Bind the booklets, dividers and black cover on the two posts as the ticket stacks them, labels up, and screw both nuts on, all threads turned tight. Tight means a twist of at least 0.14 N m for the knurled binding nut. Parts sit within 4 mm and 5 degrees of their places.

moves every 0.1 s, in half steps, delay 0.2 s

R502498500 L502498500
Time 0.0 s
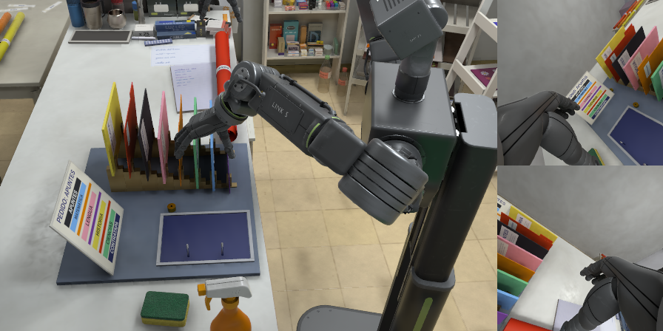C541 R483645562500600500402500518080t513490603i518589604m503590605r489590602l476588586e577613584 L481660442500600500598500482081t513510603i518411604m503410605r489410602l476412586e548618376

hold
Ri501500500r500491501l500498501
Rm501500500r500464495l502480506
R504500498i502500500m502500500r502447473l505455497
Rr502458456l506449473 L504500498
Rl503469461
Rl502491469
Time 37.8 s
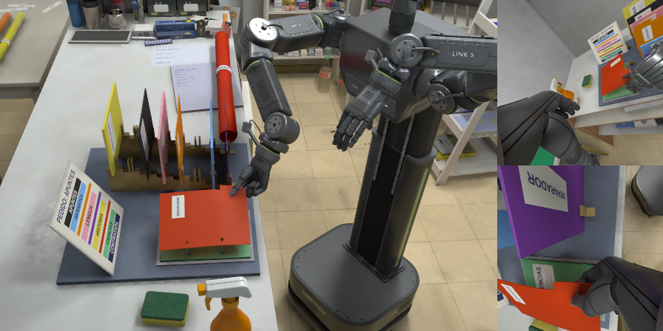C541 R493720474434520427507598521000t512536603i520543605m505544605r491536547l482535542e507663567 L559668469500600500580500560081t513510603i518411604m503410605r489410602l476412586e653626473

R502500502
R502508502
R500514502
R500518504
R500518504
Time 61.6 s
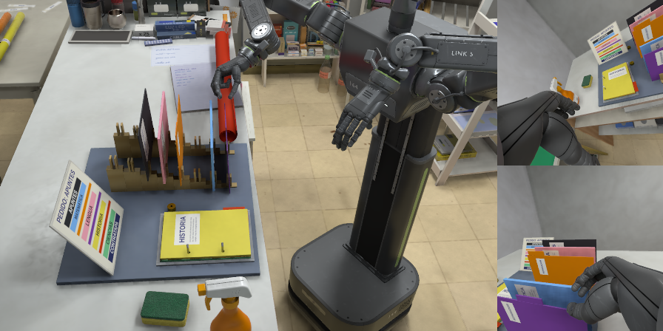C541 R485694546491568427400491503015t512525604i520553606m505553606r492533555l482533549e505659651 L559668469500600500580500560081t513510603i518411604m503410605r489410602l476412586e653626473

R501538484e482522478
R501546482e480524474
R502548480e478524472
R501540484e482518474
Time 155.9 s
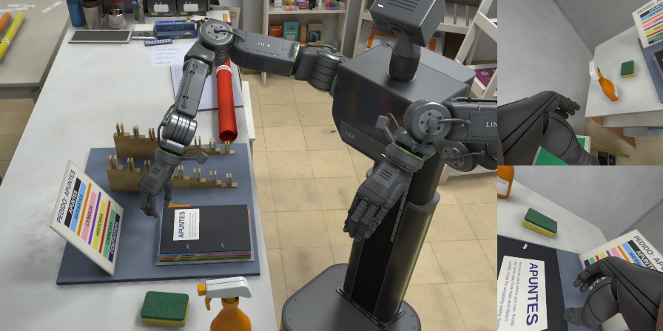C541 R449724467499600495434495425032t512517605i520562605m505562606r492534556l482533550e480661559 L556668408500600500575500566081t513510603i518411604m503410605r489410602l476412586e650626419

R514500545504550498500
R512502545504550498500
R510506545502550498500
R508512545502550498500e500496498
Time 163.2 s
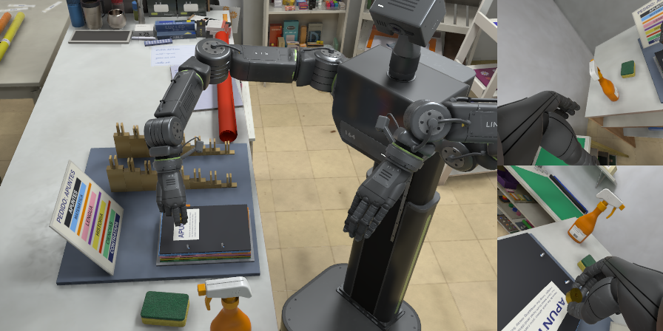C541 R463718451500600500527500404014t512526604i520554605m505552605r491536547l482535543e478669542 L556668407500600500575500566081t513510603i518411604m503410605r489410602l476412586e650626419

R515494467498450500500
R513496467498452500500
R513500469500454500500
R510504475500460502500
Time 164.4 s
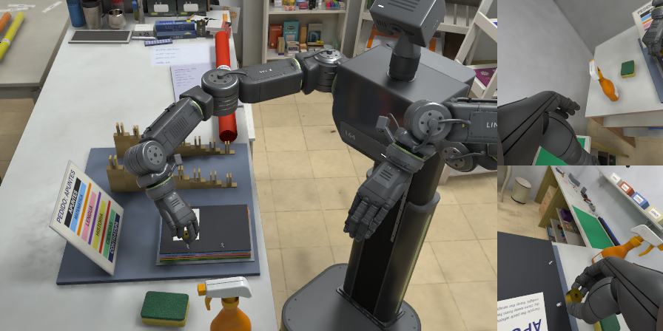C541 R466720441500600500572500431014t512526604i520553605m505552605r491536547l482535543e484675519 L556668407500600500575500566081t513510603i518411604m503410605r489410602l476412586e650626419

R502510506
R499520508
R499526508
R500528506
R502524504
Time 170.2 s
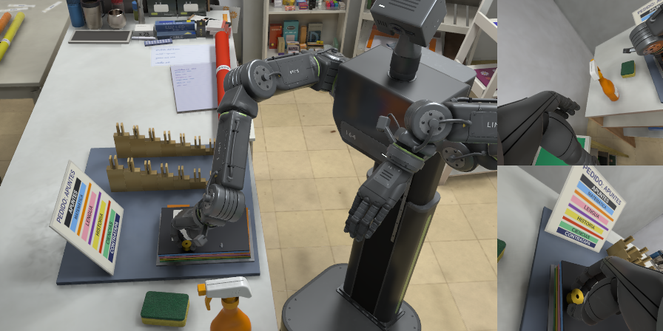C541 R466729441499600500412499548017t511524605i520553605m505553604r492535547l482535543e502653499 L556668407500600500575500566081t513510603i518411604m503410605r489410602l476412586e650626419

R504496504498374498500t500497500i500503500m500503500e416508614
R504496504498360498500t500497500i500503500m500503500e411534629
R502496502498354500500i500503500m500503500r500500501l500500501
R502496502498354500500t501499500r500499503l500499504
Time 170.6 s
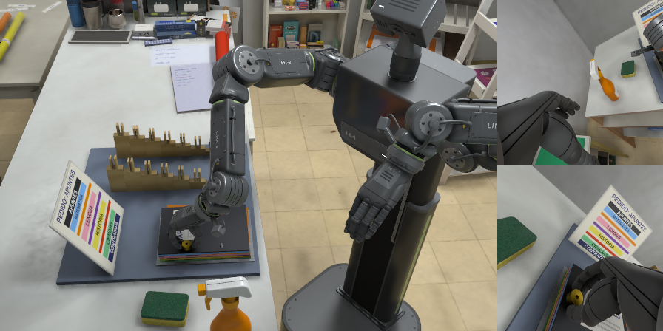C541 R467729441501600501400501493022t511521605i520556605m505555604r492535547l482535542e490653515 L556668407500600500575500566081t513510603i518411604m503410605r489410602l476412586e650626419

R502496502496354500500m500502501r499499506l500499503
R502498504496358500500i500501500l501498503
R500496502496366500500t501500500r500499503l501499503
R496496502496370500500r500500502l500500503e481566531
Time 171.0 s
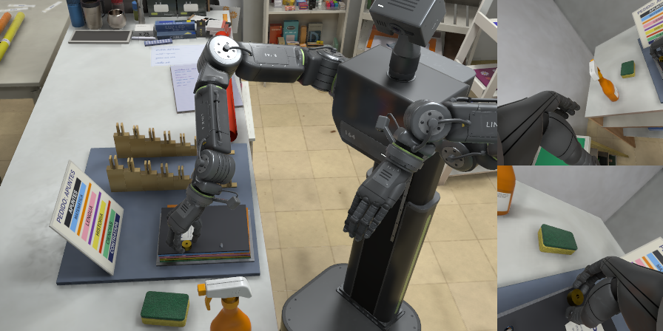C541 R467729442501600502436502423026t512520605i520559605m505558605r492534551l482534546e482658531 L556668407500600500575500566081t513510603i518411604m503410605r489410602l476412586e650626419

R494496500496368500500r500500502
R496498500494364498500l500500502
R500498500494366496500r500500501
R504498500494374496500r500500501
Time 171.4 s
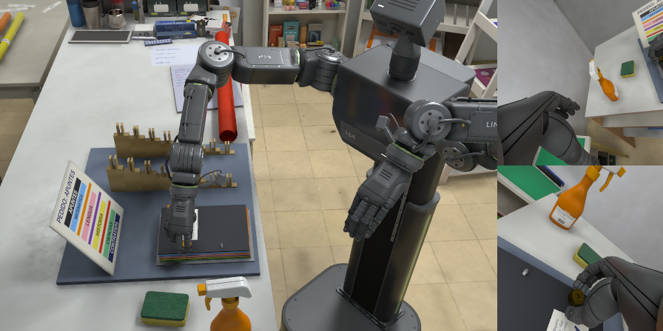C541 R466728442499600503503503400026t512520605i520559605m505559605r492534554l482533549e480670534 L556668407500600500575500566081t513510603i518411604m503410605r489410602l476412586e650626419

R506498500494400498500
R506498502494430498500t500503500i500497500m500497500e524518430
R506498502496470500500t500505500i500495500m500495500
R504498504498506500500t500505500i500495500m500495500
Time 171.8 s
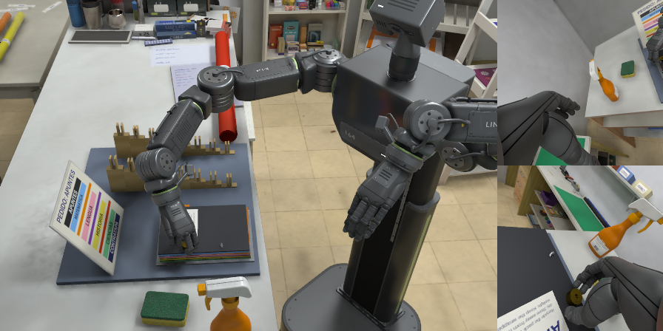C541 R466728441500600501563501422026t512520605i520559605m505559605r492534555l482533550e483679523 L556668407500600500575500566081t513510603i518411604m503410605r489410602l476412586e650626419

R502498504500548500500t500503499i500498499m500498499
R500498504502584500500t501512497i499495499m500495498r500500498l500500499
R500498504502612502500t502521492i498491497m500491496l501500498e480448577
R504498502500628502500t503526489i498487496m500487494r500500497
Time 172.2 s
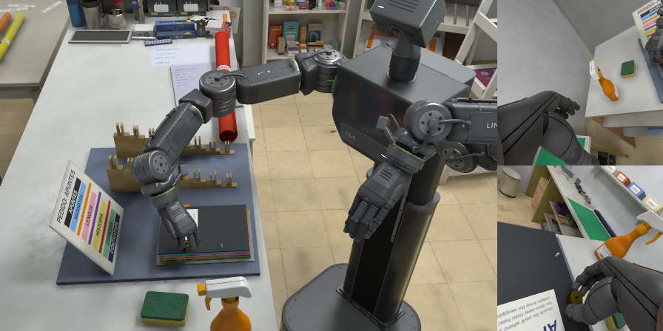C541 R467728441500600500558500419017t512524604i520554605m505554605r492534555l482533550e481677527 L556668407500600500575500566081t513510603i518411604m503410605r489410602l476412586e650626419

R504498502496630500500i498487495l501500498
R506498502494626498500t502525489i498485495m499486494r500500498l500500498
R506500502494626498500t502523490i498487495m499487494r500500498l500500498e515434485
R504498502496632498500t502521492i498489496m500489495r500500498l500500498
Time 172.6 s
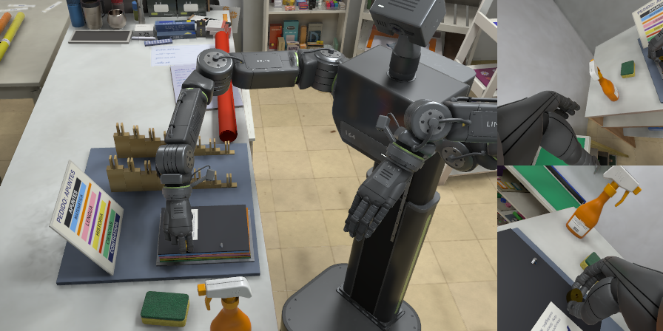C541 R466729442499600502493502400013t513527604i520553605m505553605r492534552l483533547e480663535 L556668408500600500575500566081t513510603i518411604m503410605r489410602l476412586e650626419

R502498500496642500500t503517494i498492497m501491496r500500498
R500498500498648504500t502514495i498493498m500492497r500500498l500501498
R500498500498652504500t502512496i498493498m500493498r500501498e541492397
R500498500500652504500t501511497m500494498e552498384
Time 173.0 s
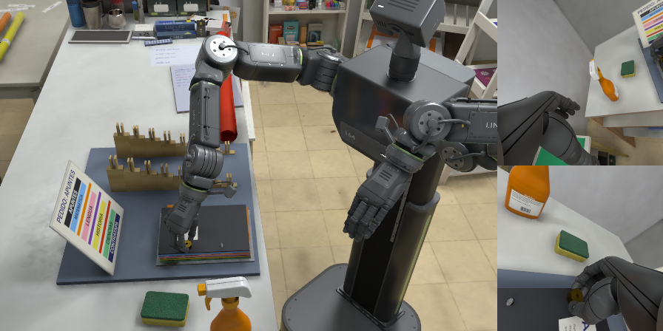C541 R467729442502600501429502430013t512527604i521554605m505553605r492533550l482533545e484657528 L556668407500600500575500566081t513510603i518411604m503410605r489410602l476412586e650626419

R500498502500648504500r500501499l500501499e564498377
R502500502502638502500r500501499e576498378
R502500504502620502500i499495498l500501499e584494386
R504498504502590500500i499496499m500496499e578492408
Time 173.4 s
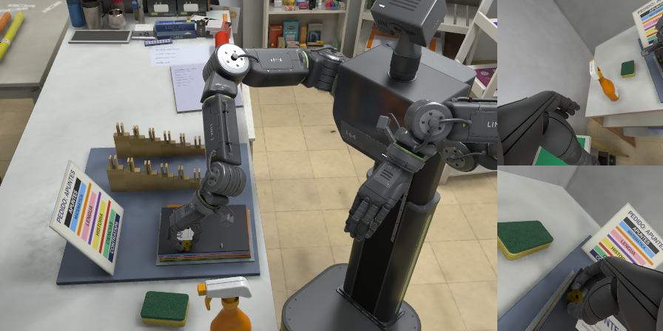C541 R466729441501600500400501503014t512525604i520552605m505552605r492534548l482534544e492656510 L556668407500600500575500566081t513510603i518411604m503410605r489410602l476412586e650626419

R504496502500554500500t501507498i499498499m500498499e557492438
R502496502500516500500t500501500i500499500m500499500
R502496504500476500500t500499500i500500499m500501500
R502498504500438500500t500498500i500501500l500500501e470480544
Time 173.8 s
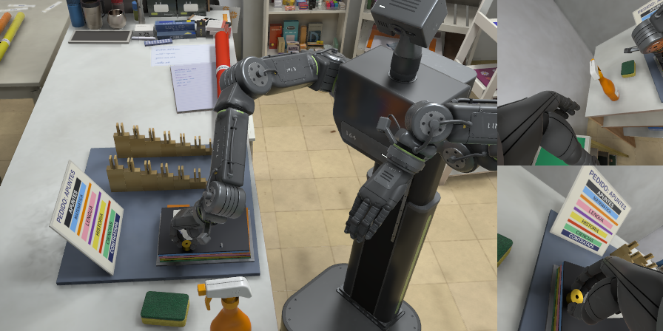C541 R467729441500600500412500548015t512526604i520553605m505553605r492535548l482535543e502654499 L556668407500600500575500566081t513510603i518411604m503410605r489410602l476412586e650626419

R502500504500404500500t500498500i500502500m500502500e437492579
R502498502500378500500t500498500i500503501m500503500e421504606
R504498502498362500500t500497500i500503500m500503500e411528627
R502496502498354500500t500497500m500503500r500500501l500499500
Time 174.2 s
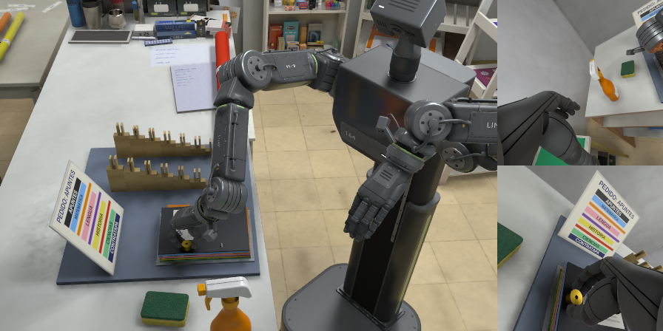C541 R467729442500600501401500516019t512522604i520555605m505554605r492535548l482535544e495652509 L556668407500600500575500566081t513510603i518411604m503410605r489410602l476412586e650626419

R502496502496352500500r500498502l501498502
R502494504498352500500i500502500m500502500r500499505l500500503
R502496504498356500500t501500500l500499504
R500496502496364500500r500500503l500499503
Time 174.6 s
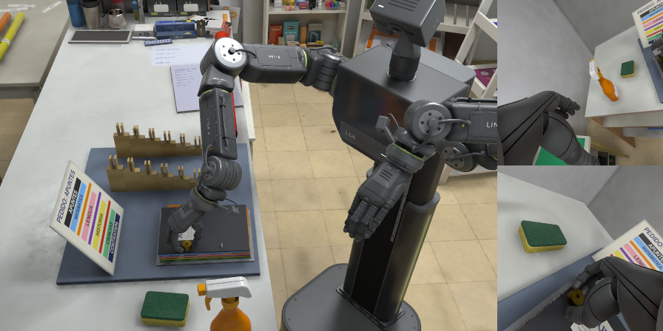C541 R467729441501600502419502441025t512520604i520557605m505558605r492534549l482534545e484656527 L556668407500600500575500566081t513510603i518411604m503410605r489410602l476412586e650626419

R496496500494370500500i499501501r500500502l501499502
R494496500494370500500r500500502e483588511
R496496502494364500500l500500501
R500496502494364498500r500500502l500500501
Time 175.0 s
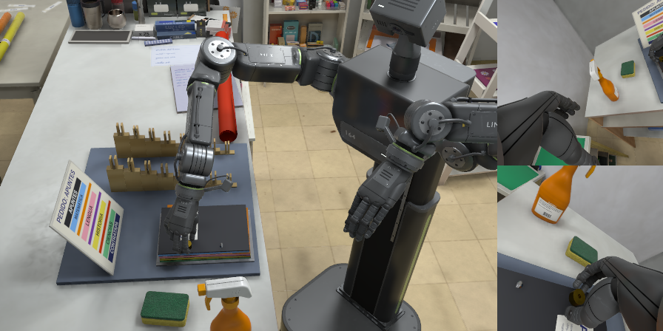C541 R467729442500600503481503402027t513520604i520559605m505559605r492534554l482533549e480666535 L556668407500600500575500566081t513510603i518411604m503410605r489410602l476412586e650626419

R504496500494370496500l500500501
R506498500494394496500
R506498500494422498500t500502500i500497500m500499500
R506498502496462500500t500505500i500494500m500495500e513506459
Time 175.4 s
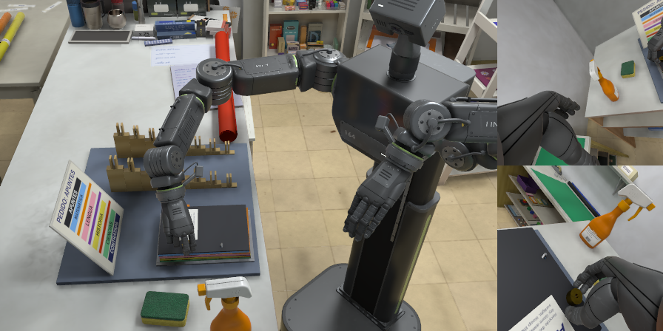C541 R466728442499600502550502414027t513520604i520559606m505559605r492534556l482533550e482678526 L556668407500600500575500566081t513510603i518411604m503410605r489410602l476412586e650626419

R504498504498498500500
R502498504500542500500t500504500m500496500
R502498504502578500500t500506498i500497499m500499499r500500499
R500500504502608502500t502515495i499493497m500496497r500500498l500500498e478452574
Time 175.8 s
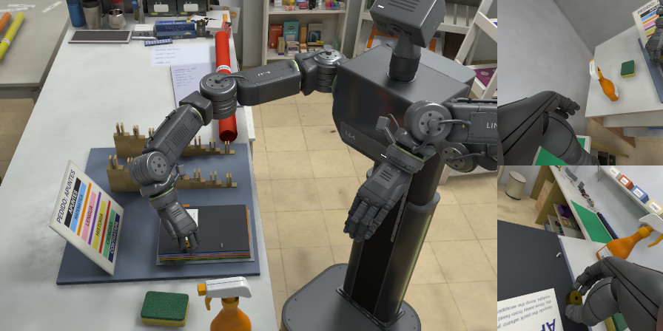C541 R467728441500600500567500426019t512522605i520554606m505555605r492534556l482533550e482678524 L556668407500600500575500566081t513510603i518411604m503410605r489410602l476412586e650626419

R502500502500626502500t503522492i499489496m500491496r500500497
R504498502496630500500t503524490i498487495m500489495l501500498
R504498502494626500500r500500498l501501498
R506498502494624498500t502525490i497485495m499488496r500500498e517422487
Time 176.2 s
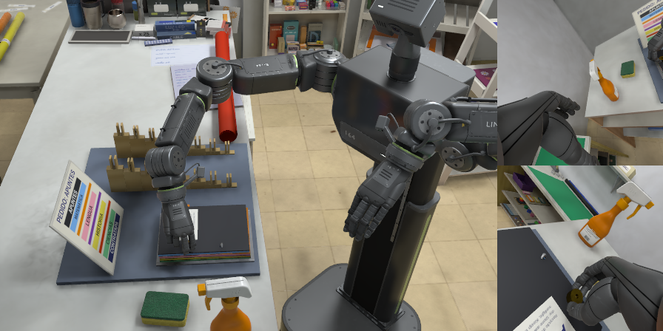C541 R466729442498600503515503401014t513526604i520553605m505553604r492534553l482533548e480668534 L556668408500600500575500566081t513510603i518411604m503410605r489410602l476412586e650626419

R504498502496630498500r500500498l500500498e517456469
R502498502496640500500t502523490i498486495m500488495r500500498l500500498
R500498500496648504500t503520492i499488496m501490496r500500498
R500498500498652504500t503515495i499490497m501492497r500500498l500500498e538490401
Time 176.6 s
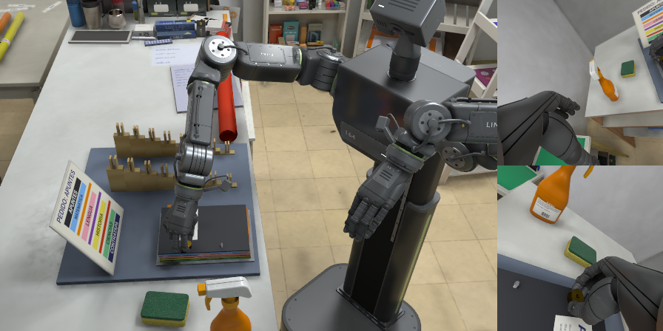C541 R467729442501600502448502415013t512528604i520553605m504554605r492534551l483533546e482658531 L556668407500600500575500566081t513510603i518411604m503410605r489410602l476412586e650626419

R500498500498652504500t502511497i498492498m500494498r499500498e552492384
R500498502500650504500t502508497i498494498m500496498r499501498l500501499e564494375
R502500502502642502500t502506498i498496499m500498499l500501499e574498378
R502500504502624502500t502506499i499497499e584494382
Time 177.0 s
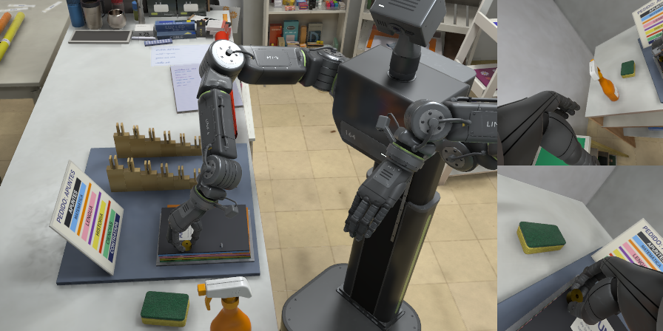C541 R467729441501600500402501480014t512526604i520552605m505553605r492534549l482534544e489656515 L556668407500600500575500566081t513510603i518411604m503410605r489410602l476412586e650626419

R504498504502596500500t502510497i499496498m500497499r500501500e578494404
R504496502500566502500t502518494i499492497m500494498e564494431
R504496502500536500500t503524490i498489496m500491496r500501500
Rt503526489i498487495m500489495
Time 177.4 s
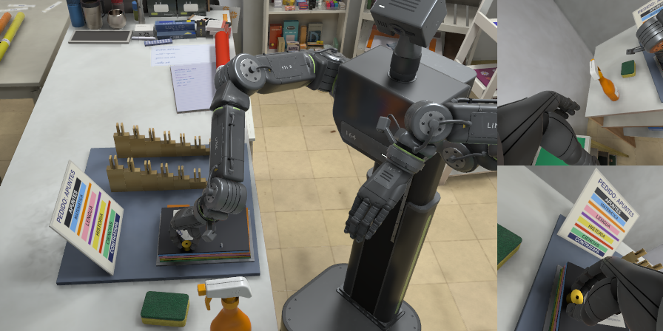C541 R467729441500600500410500543015t513525604i520552605m505553604r491535548l482534543e501655500 L556668407500600500575500566081t513510603i518411604m503410605r489410602l476412586e650626419

R502498504500506500500t503524490r500501499l500501500
Rt502516494i498491497m499493497
Rt502515496i498492498m499494498
Rt502513496i498493498m499495498
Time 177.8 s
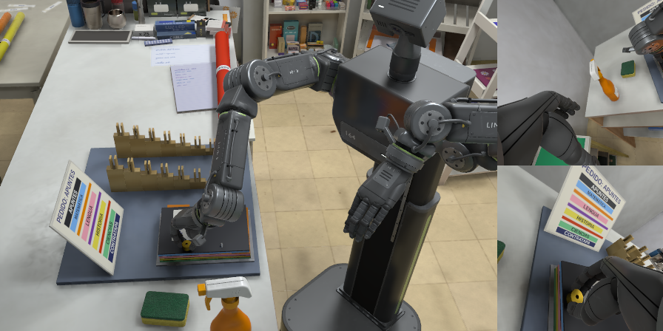C541 R467729441500600500415500553013t513526604i520552605m506553604r492536547l482535543e503655498 L556668407500600500575500566081t513510603i518411604m503410605r489410602l476412586e650626419

R502498504500496500500t501509498i499495499m500496499
R502498504500486500500t500502499i500498499m500499499
R502496504500468500500t500499500i500500499m500501500
R502498504500438500500t500499500i500501500m500501500e468480544
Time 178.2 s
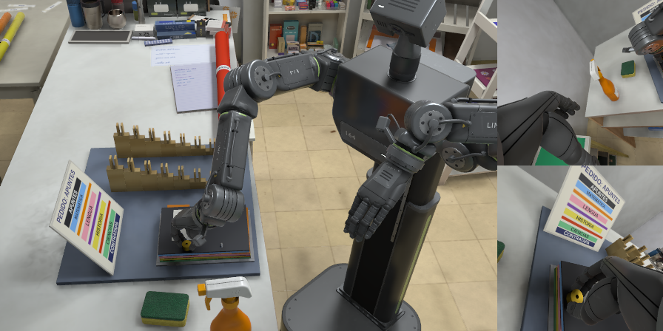C541 R467729441500600500414500552015t513525604i520553605m505553604r492536547l482535543e503654498 L556668407500600500575500566081t513510603i518411604m503410605r489410602l476412586e650626419

R502498504500408498500t499499500i500502500m500502500e442488575
R502498504500382498500t499498500i500502500m500503500e423500602
R502498504498364498500t499497500i500503500e411524625
R500496502496354500500e417536632
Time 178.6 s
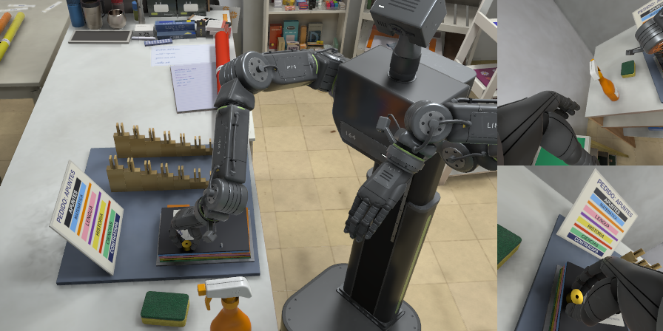C541 R467729441500600501402500519019t513523604i520555605m505555604r492536547l482535543e495652508 L556668407500600500575500566081t513510603i518411604m503410605r489410602l476412586e650626419

R500496502496352500500i500501500
R500494502496352502500i500501500r500500501l500499501
R502496504498356500500t500499500i500501500m500501500r500499503l500498504
R502496504496362502500l500499503
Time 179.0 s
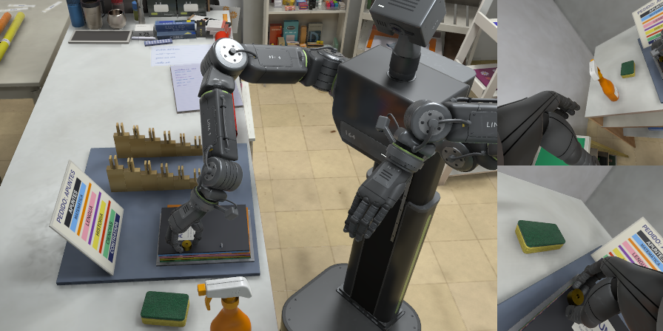C541 R467729441501600501417502444024t512521604i520557605m505557604r492536547l482535543e484656527 L556668407500600500575500566081t513510603i518411604m503410605r489410602l476412586e650626419

R498496502494368500500i500501500r500498505l501499504
R494496502494370500500r500499504l501499503e483580515
R494496500494366500500r500499504
R498496500494364498500m500501501r500500502
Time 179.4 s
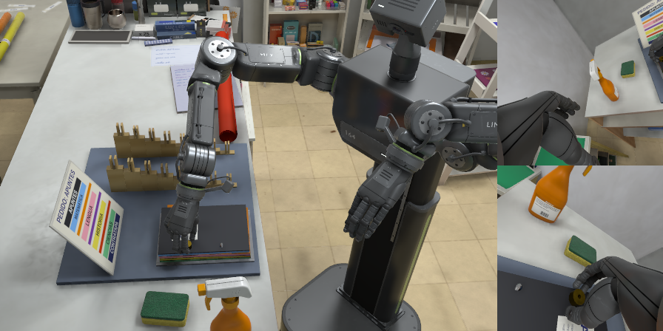C541 R467729442500600503478503402025t512520604i520558605m505558605r492534552l482533547e480665535 L556668407500600500575500566081t513510603i518411604m503410605r489410602l476412586e650626419

R502498500494368498500r500500502l500500501
R506498500494388496500l500500501
R508498501494416498500m500499500
R506498502496454498500t500504500i500495500m500495500
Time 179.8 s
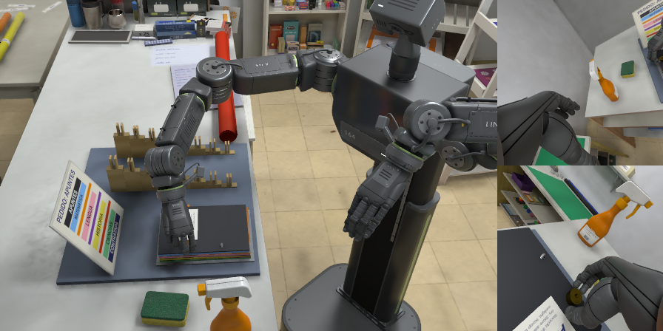C541 R466729442499600502548502412026t512520604i520559605m505559605r492534555l482533549e481677526 L556668407500600500575500566081t513510603i518411604m503410605r489410602l476412586e650626419

R504498504498492500500m500495500e503498488
R502498504500532500500t500504500i500495500m500495500e489486531
R500500504500570502500t500501500i499500500m500499500
R500500504502602502500t501508498i499497499m500497498r500500499l500500499
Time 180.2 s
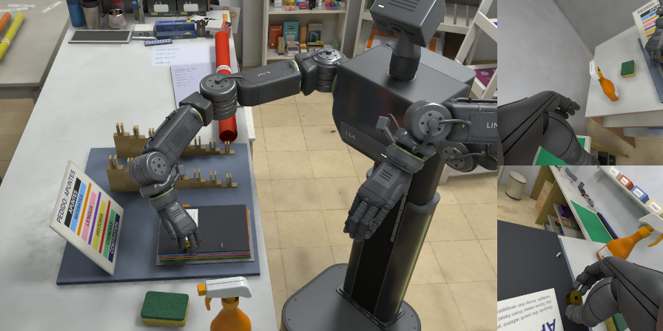C541 R467728441500600500567500426019t512522604i520555605m505555605r492534555l482533550e483678523 L556668407500600500575500566081t513510603i518411604m503410605r489410602l476412586e650626419

R502498504500624502500t502518494i499492497m500493496r500500497l500500498e484432571
R506498502496630500500t504526489i498487495m500488494l501500498
R506496502494628500500t503524490i498487495l501501498
R508498503494624498500t503525490i498486495m499488495r500500498l501501498e517416489
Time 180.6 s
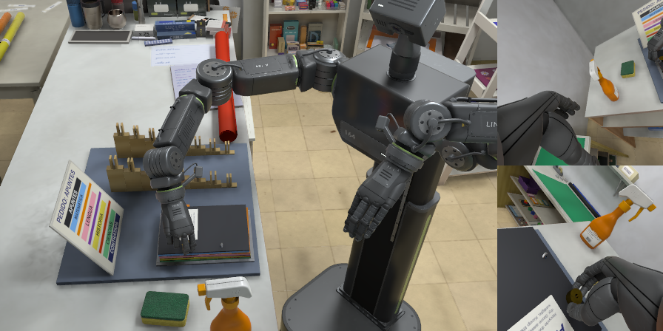C541 R466729441498600503519503402014t512526603i520554605m505552604r492534554l482533548e480669534 L556668408500600500575500566081t513510603i518411604m503410605r489410602l476412586e650626419

R506496502496630498500r500500498l500500498e516450471
R504496500496638500500t504524490r500500498l500500498
R502496500498646504500t504521492i498487496m500489496r500500498l500500498
R500496500498650506500t504518493i498489496m501491496r500500498e536490405
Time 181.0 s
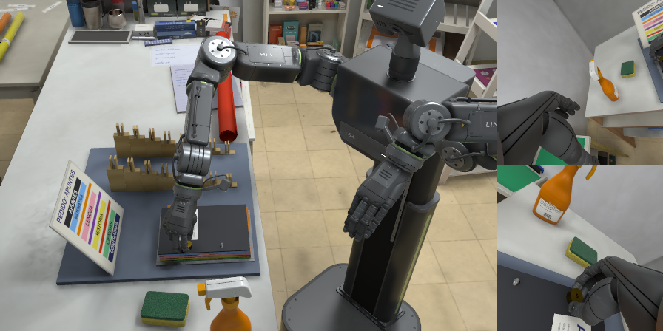C541 R467729442501600502451503413013t511527603i520554605m504552604r492534551l482533546e482658532 L556668407500600500575500566081t513510603i518411604m503410605r489410602l476412586e650626419

R500498500500652506500t503516494i498491497m501493497r500500498l500501498e547496387
R500498500500650504500t502513496i499492498m500495498r500501498e562492377
R500498500502642504500t501512496i499493498m500496498e570500377
R502498500502628502500t501512496m500497499l500501499e584492378
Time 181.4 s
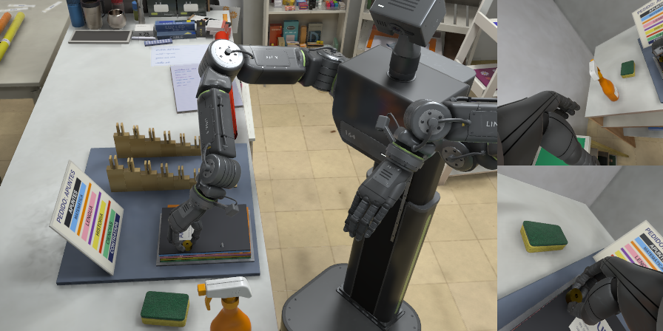C541 R467729442501600500403501476013t512526604i519553605m505551604r492534549l482534544e488657516 L556668408500600500575500566081t513510603i518411604m503410605r489410602l476412586e650626419

R502498500502602502500t502512496i499495498r499501499e583492398
R502496500500570502500t502509498i500496499m500498499e569492421
R502496502500530502500t501503500i500499500m500499500r500500501
R502496502500494500500t500499500i500501500m500500499r501499501l500499501
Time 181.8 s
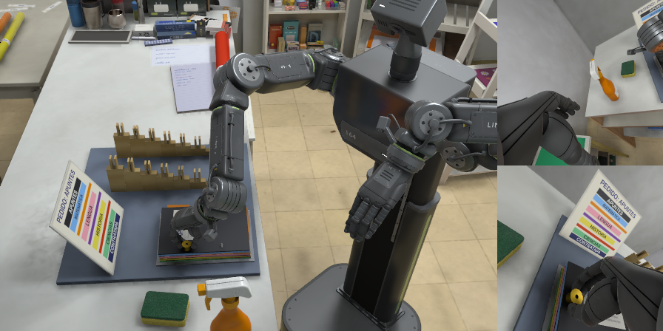C541 R467729442501600500409500541014t511525604i520553605m505552604r492535547l482535543e500655500 L556668407500600500575500566081t513510603i518411604m503410605r489410602l476412586e650626419

R502496502500452500500m500501500e484478529
R502498504500416500500t501498500i500502500m500502500e451486564
R502498504500386500500t501498500i500503500m500502500e428496596
R504498502500368498500t500497500i500503500m500503500e416516620
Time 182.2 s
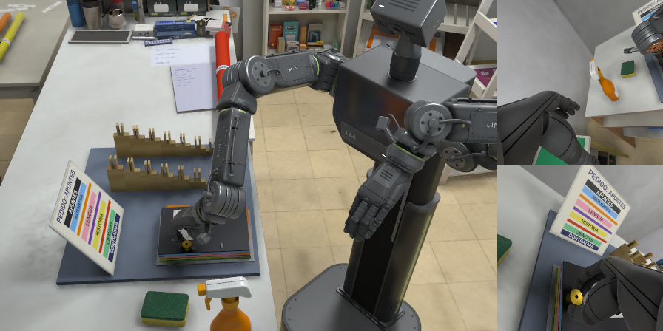C541 R466729441500600500407500536018t511523604i520554605m505553604r492534548l482534543e499652503 L556668407500600500575500566081t513510603i518411604m503410605r489410602l476412586e650626419

R504496502498358500500t500498500m500503500r500500501l500500501e415538630
R502496502498352500500i500502500m500503500r500500503l501499503
R502496504498352500500t501499500r500499503
R500496504498354500500m500502501r500498503l501498503
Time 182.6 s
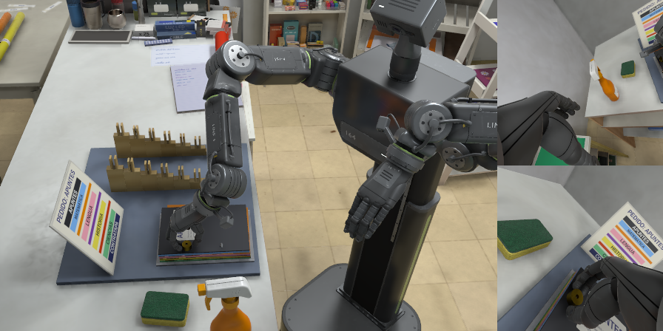C541 R467729441501600501406501466023t511521604i520557605m505557604r492534549l482534544e486655522 L556668407500600500575500566081t513510603i518411604m503410605r489410602l476412586e650626419

R500496504496362500500r499500504l500499502
R498494502494368500500e476558542
R496496500494370500500i500501500l500500501
R496496500494366500500r500500501l500500501
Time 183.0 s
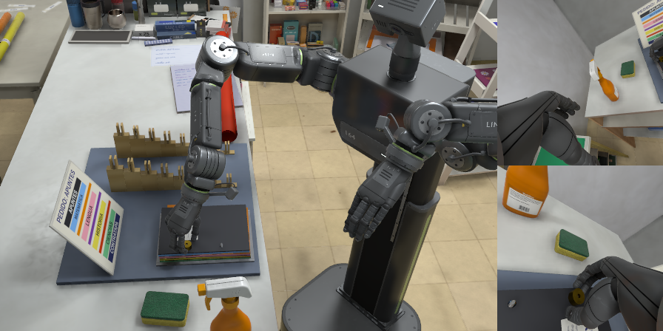C541 R467729442501600503458503409026t512520604i520558605m505559605r492533553l482532548e481662534 L556668407500600500575500566081t513510603i518411604m503410605r489410602l476412586e650626419

R498498500494364498500r500500501l500500501e503588462
R500498502494368498500l500500501
R504498500494382498500
R506498500494410498500l500501501
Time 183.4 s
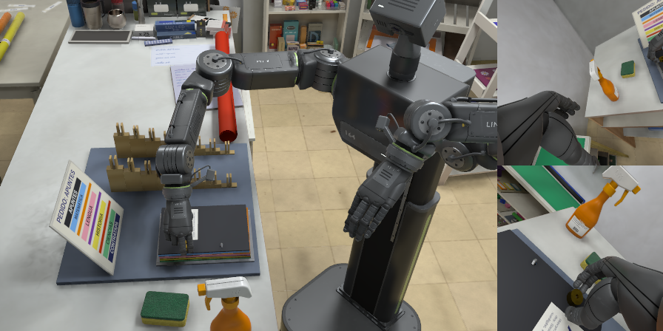C541 R466729442499600503529503404026t512520604i520559605m505559605r492533555l482532549e480675531 L556668407500600500575500566081t513510603i518411604m503410605r489410602l476412586e650626419

R506498500496446498500t500504501i500496501m500495500
R506498502498484500500
R504498504500524500500t500504500i500495500m500495500
R502498504500564500500t500504499m500498499e479478558 Le496498500
